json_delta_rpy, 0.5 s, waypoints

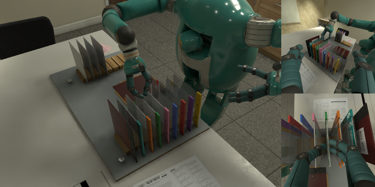R 491 48 252, 6 49 -87, 99 -16 -2, 5, tips 0 -12 145, 12 10 147, -12 11 146. L 328 334 403, 40 -87 -27, -89 -44 9, 126, tips 0 75 145, 12 -74 147, -12 -74 147. Base. Camera 992 632 947, -48 -57 -67, -76 65 0

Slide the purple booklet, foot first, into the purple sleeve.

{"right": {"position": {"x": 0.9, "y": -2.4, "z": 12.7}, "grip": 0.10, "thumb": {"thumb_x": 0.0, "thumb_y": -3.5, "thumb_z": 0.0}, "index": {"index_x": 0.0, "index_y": 3.5, "index_z": 0.0}, "middle": {"middle_x": 0.0, "middle_y": 2.3, "middle_z": 0.0}}, "left": {"position": {"x": 0.1, "y": 0.3, "z": -0.2}}}
